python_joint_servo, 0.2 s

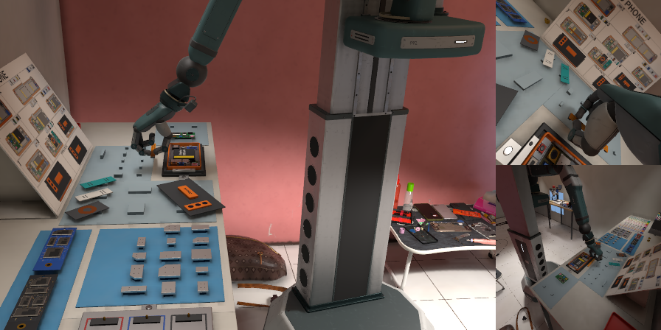R joints 100 72 83 -8 1, -38 -616 37, 2 5 -100, -19 -98 -5, 0, tips 17 36 106, 19 55 108, 6 44 67. Torso joints 803. Base. Camera 1211 -794 527, -87 30 -38, 32 95 3
arm.servo_j([1.753, 1.252, 1.443, -0.147, 0.012])
arm.gripper.move(0.000)
arm.move_thumb(0.017, 0.036, 0.106)
arm.move_index(0.019, 0.055, 0.108)
arm.move_middle(0.006, 0.044, 0.067)
torso.move(0.803)
base.move(0.000, 0.000, 0.000)

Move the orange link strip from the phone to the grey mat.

arm.servo_j([1.733, 1.333, 1.262, -0.051, 0.022])
arm.move_thumb(0.018, 0.038, 0.105)
arm.move_index(0.019, 0.053, 0.107)
